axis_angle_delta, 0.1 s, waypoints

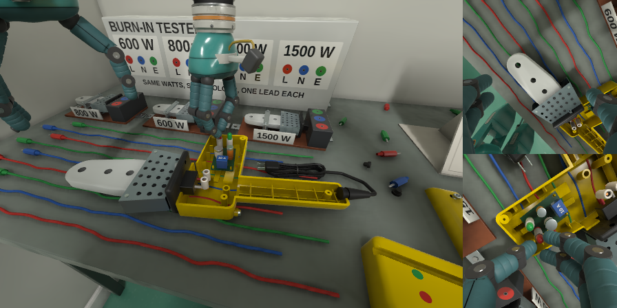R 468 114 70, -11 -1 -99, -90 43 10, 5, tips 0 -12 145, 12 12 147, -12 7 144. L 366 272 147, -1 0 -100, 80 -60 0, 110, tips 0 64 146, 12 -63 147, -12 -63 147. Base. Head 14 40. Camera 191 20 246, 75 18 -64, 23 -97 0

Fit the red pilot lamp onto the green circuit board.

right position: -0.8 0.2 0.8; rotation: -0.51 0.68 0.53 0.1; gripper: 0.8; thumb: 0.0 -0.1 0.1; index: 0.0 0.1 0.0; middle: 0.0 0.4 0.2
left position: 0.1 -0.1 0.0; rotation: 0.02 0.95 0.30 0.2; gripper: 10.9; thumb: 0.0 0.0 0.0; index: 0.0 -0.1 0.1; middle: 0.0 0.0 0.0
base: 0.0 0.0 0.0
head: -0.6 -0.1
